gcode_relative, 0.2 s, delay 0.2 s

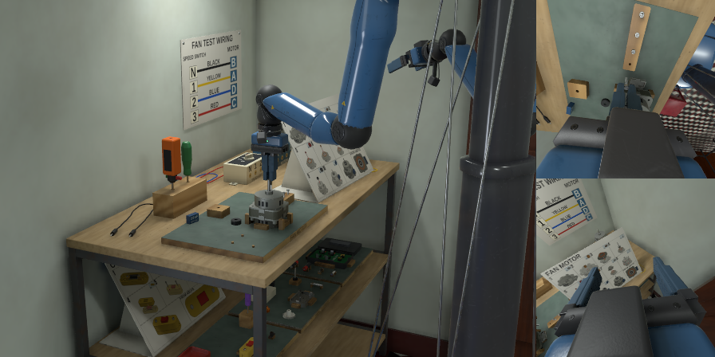R 496 -215 403, 91 0 -42, -1 -100 0, 94. L 459 282 131, 0 0 -100, -81 -59 0, 8. Base. Camera -1265 1230 713, 84 -46 -29, -48 -88 0

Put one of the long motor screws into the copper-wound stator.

T2 G91 G1 X-6.0 Y25.7 Z0.9 A0.3 B-0.2 C-8.1 S0.4
